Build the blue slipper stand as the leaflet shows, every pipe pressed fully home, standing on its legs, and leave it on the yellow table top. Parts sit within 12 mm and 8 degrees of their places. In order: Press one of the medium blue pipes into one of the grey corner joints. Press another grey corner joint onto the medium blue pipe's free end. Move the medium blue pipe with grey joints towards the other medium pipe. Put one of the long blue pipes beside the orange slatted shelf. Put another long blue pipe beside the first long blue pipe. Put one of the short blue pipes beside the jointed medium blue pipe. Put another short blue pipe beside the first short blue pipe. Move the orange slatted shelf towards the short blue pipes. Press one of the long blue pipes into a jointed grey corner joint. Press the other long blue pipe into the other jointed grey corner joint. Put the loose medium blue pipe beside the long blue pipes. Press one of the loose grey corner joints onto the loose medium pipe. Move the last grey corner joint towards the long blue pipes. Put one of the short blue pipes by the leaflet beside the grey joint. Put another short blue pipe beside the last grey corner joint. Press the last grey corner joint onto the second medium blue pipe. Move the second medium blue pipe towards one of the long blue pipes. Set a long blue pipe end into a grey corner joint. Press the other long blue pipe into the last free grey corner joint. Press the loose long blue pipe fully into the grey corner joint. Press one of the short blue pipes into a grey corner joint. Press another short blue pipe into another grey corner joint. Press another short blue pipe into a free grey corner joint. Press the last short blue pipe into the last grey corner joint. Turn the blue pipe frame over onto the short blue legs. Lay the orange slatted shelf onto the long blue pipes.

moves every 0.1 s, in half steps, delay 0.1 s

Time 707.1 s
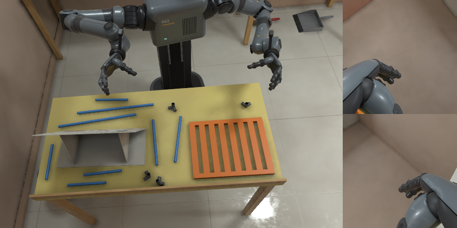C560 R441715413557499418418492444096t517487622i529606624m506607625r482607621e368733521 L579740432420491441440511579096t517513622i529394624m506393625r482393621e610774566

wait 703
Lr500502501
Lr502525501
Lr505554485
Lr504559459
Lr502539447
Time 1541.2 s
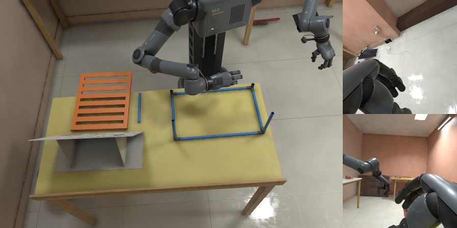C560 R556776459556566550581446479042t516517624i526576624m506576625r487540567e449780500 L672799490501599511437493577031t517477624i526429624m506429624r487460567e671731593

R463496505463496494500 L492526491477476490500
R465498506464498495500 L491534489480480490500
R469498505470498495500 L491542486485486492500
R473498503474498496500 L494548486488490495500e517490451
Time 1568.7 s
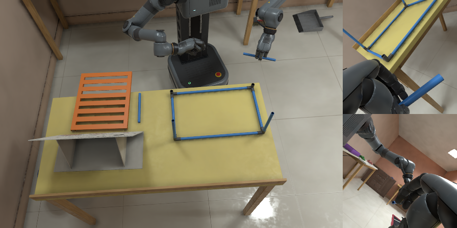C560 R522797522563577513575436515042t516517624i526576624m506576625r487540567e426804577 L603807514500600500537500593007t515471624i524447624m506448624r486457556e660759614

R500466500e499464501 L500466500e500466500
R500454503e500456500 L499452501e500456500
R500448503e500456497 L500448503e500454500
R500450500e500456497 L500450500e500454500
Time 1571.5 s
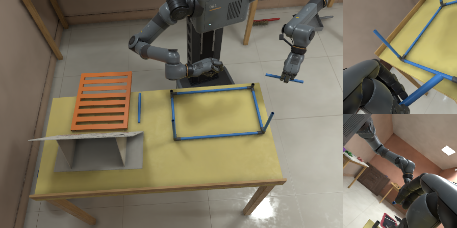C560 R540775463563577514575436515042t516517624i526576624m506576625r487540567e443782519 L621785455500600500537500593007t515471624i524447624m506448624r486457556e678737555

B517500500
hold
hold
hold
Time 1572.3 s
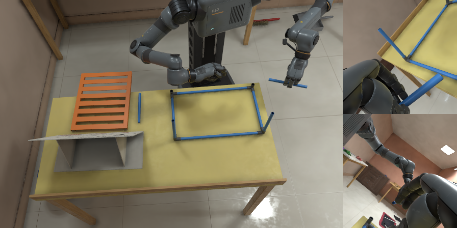C560 R541775460563577513575436515042t517517624i526576624m506576625r487540567e445782515 L622784452500600500537500593007t515471624i524447624m506448624r486457556e679737551

R500492494500502500500 L497498503500500503500
R501480487500506497500 L495496503503498508500
R503464473500512494500 L490492505504496517500
R504450463500516492500 L488488508506494524500
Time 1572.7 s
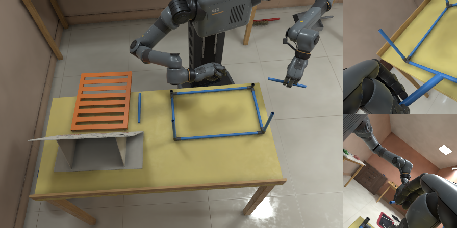C560 R541771457565575510574434512042t517517624i526576624m506576625r487540567e445782514 L621784453494600502536501593007t515471624i524447624m506448624r486457556e679736552

R503442457501518490500 L485486511507492528500
R503444460501518490500 L481484512509492532500t501485496m500508496
R503458470501514493500 L479484511509492535500
R502474480501510496500 L481484512508492536500
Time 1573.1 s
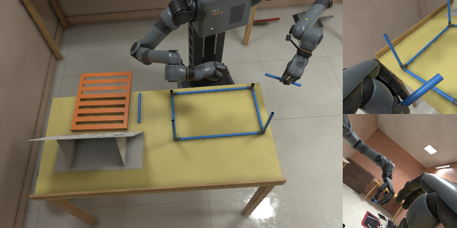C560 R542760448570571503571430503042t517517624i526576624m506576625r487540567e446781509 L616780455471595506530503595007t515471624i524447624m506448624r486457556e679734556

L480486514508492536500
R501496499 L480486514509492535500
L479486511509492535500
R500500500 L479486511509492535500
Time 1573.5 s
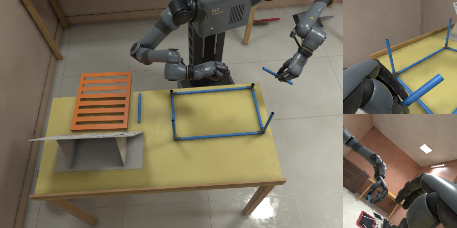C560 R542758447571571501571429501042t517517624i526576624m506576625r487540567e446781509 L610777458446584509523504597007t515471624i524447624m506448624r486457556e679733560

L480490514509492535500
L480492514509492535500
L480496514506492535500
L480502514503492535500
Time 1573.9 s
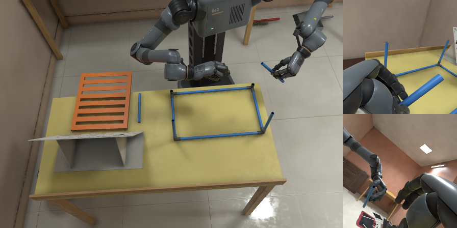C560 R542758447571571501571429501042t517517624i526576624m506576625r487540567e446781509 L605774461426566510516503599007t515471624i524447624m506448624r486457556e679735563

L478506515502492537500e497524519
L477506514502492537500
L477506514502492534500
L478508515503492535500
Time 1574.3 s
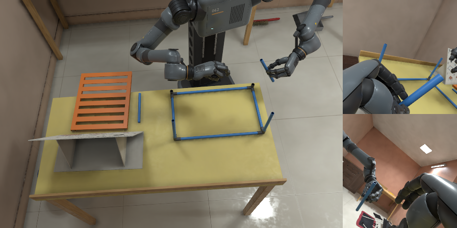C560 R542758447571571501571429501042t517517624i526576624m506576625r487540567e446781509 L600775464410544506509505599007t515471624i524447624m506448624r486457556e678742567

L478508515502492537500
L477508514502492537500
L475506516501492535500
L475508516502492534500
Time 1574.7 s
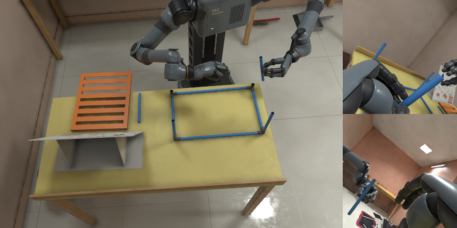C560 R542758447571571501571429501042t517517624i526576624m506576625r487540567e446781509 L594775467402518500501505600007t515471624i524447624m506448624r486457556e674757574

L478514513503492530500
L482520511501494525500
L488526508501498517500
L493528505500498508500
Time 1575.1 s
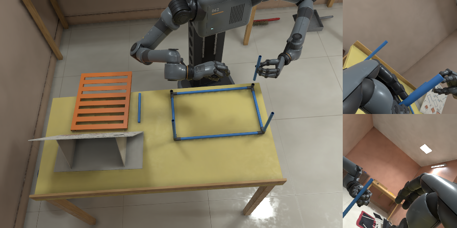C560 R542758447571571501571429501042t517517624i526576624m506576625r487540567e446781509 L590778469400500496496504600007t515471624i524447624m506448624r486457556e667770579

L497522500
L500516500e499504499
hold
hold
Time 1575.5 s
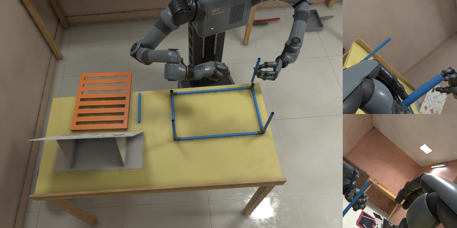C560 R542758447571571501571429501042t517517624i526576624m506576625r487540567e446781509 L590782469400498495495504600007t515471624i524447624m506448624r486457556e665772579

hold
hold
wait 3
R502516504499492501500 L503500497
R505536510497484506500 L504502496503500500500
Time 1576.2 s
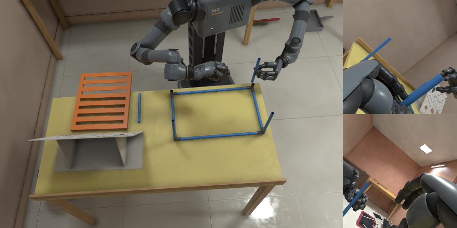C560 R542759448570571502571429503042t517517624i526576624m506576625r487540567e446781508 L590782469400499495495504600007t515471624i524447624m506448624r486457556e666772579

R506556514498476509500 L507504493504500498500
R507568517499470510500e506500481 L508506491e500502494
R507560517499474510500 L505506494501500499500e493510499
R505542512499480507500 L501506499e493510502
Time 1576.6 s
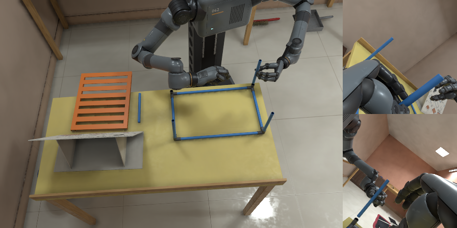C560 R544772451564575515573434517042t517517624i526576624m506576625r487540567e448782505 L592783467400500495495501600007t515471624i524447624m506448624r486457556e666772578

R502522507 L500502500e496508502
hold
hold
hold
R500500500 L496500499504500496500
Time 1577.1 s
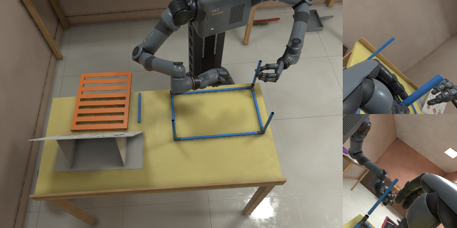C560 R544775452562576517573435521042t517517624i526576624m506576625r487540567e448782504 L592783467400500495495501600007t515471624i524447624m506448624r486457556e665773578

L491502495506500490500
L488502492509500484500
L484502491510500482500
L485502492509500484500
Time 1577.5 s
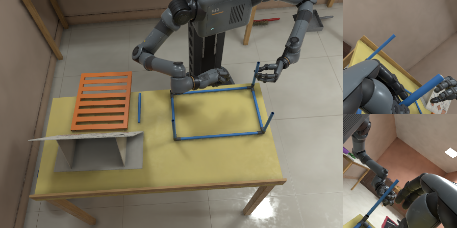C560 R544775452562576517573435521042t517517624i526576624m506576625r487540567e448782504 L590784466400508496495496600007t515471624i524447624m506448624r486457556e672763572

L491502495506500487500
L497504497504500493500
L500504500
L500504500
